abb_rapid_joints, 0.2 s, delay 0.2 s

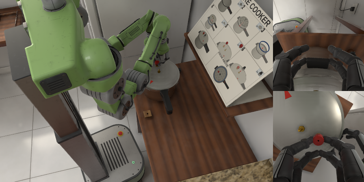R joints -39 9 49 56 116 153 51, 458 105 973, 0 0 -100, -24 97 0, 17, tips 18 -16 146, 18 16 146, -18 6 142, -18 -4 142. L joints 9 -15 59 62 138 144 -73, 465 195 902, -6 -25 -97, 98 -21 0, 43, tips 18 30 147, 18 -30 147, -18 -36 147, -18 34 147. Torso joints 769. Base. Camera 25 -636 1911, 20 54 -82, 91 -42 -5
T_ROB_R: MoveAbsJ [-38.8,9.4,49.0,56.1,115.9,152.7,51.0], vmax, fine, tool0;
T_ROB_R: g_MoveTo 16.6;
T_ROB_R: Set_thumb [18.0,-16.1,146.3];
T_ROB_R: Set_index [18.4,16.5,146.4];
T_ROB_R: Set_middle [-18.4,5.9,142.1];
T_ROB_R: Set_ring [-18.4,-4.3,141.7];
T_ROB_L: MoveAbsJ [8.5,-15.2,59.0,62.4,137.8,144.0,-72.9], vmax, fine, tool0;
T_ROB_L: g_MoveTo 43.4;
T_ROB_L: Set_thumb [18.4,29.5,146.7];
T_ROB_L: Set_index [18.4,-29.9,146.6];
T_ROB_L: Set_middle [-18.4,-35.5,146.9];
T_ROB_L: Set_ring [-18.4,33.8,146.7];
Set_torso [768.8];
Set_base [0.0,0.0,0.0];

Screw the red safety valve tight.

T_ROB_R: MoveAbsJ [-37.6,8.9,44.6,63.7,108.7,161.0,94.9], vmax, fine, tool0;
T_ROB_R: g_MoveTo 1.7;
T_ROB_R: Set_thumb [18.4,7.4,135.4];
T_ROB_R: Set_index [17.4,-15.7,130.3];
T_ROB_R: Set_middle [-18.4,-13.1,132.1];
T_ROB_R: Set_ring [-18.4,14.7,131.8];
T_ROB_L: MoveAbsJ [8.6,-15.3,58.8,62.6,138.0,143.9,-72.8], vmax, fine, tool0;
T_ROB_L: g_MoveTo 43.8;
T_ROB_L: Set_thumb [18.4,29.8,146.8];
T_ROB_L: Set_index [18.4,-29.5,146.1];
T_ROB_L: Set_middle [-18.4,6.3,131.9];
T_ROB_L: Set_ring [-18.4,-5.6,132.3];
Set_base [0.1,-0.2,0.0];
